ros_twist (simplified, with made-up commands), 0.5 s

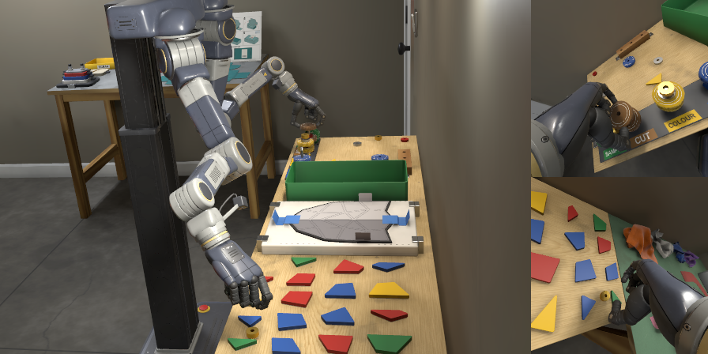R 299 -718 72, 0 0 -100, 81 -58 0, 24, tips 16 20 106, 17 74 108, 6 44 74, -10 40 66, -22 39 60. L 339 329 95, 0 -8 -100, -100 1 0, 34, tips 15 -14 111, 15 -80 112, 7 -45 62, -10 -43 56, -22 -41 51. Base. Camera 537 -1763 775, -16 91 -38, 99 14 -8

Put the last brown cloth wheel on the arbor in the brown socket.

right_twist: {linear: {x: 0.000, y: 0.000, z: 0.000}, angular: {x: 0.00, y: 0.00, z: 0.00}}
right_gripper: {position: 0.024}
right_thumb: {thumb_x: 0.000, thumb_y: 0.000, thumb_z: 0.000}
right_index: {index_x: 0.000, index_y: 0.000, index_z: 0.000}
right_middle: {middle_x: 0.000, middle_y: 0.000, middle_z: 0.000}
right_ring: {ring_x: 0.000, ring_y: 0.000, ring_z: 0.000}
right_little: {little_x: 0.000, little_y: 0.000, little_z: 0.000}
left_twist: {linear: {x: -0.001, y: 0.001, z: -0.043}, angular: {x: 0.00, y: 0.00, z: 0.00}}
left_gripper: {position: 0.019}
left_thumb: {thumb_x: 0.000, thumb_y: 0.000, thumb_z: 0.000}
left_index: {index_x: 0.000, index_y: 0.000, index_z: 0.000}
left_middle: {middle_x: 0.000, middle_y: 0.000, middle_z: 0.000}
left_ring: {ring_x: 0.000, ring_y: 0.000, ring_z: 0.000}
left_little: {little_x: 0.000, little_y: 0.000, little_z: 0.000}
cmd_vel: {linear: {x: 0.000, y: 0.000}, angular: {z: 0.000}}
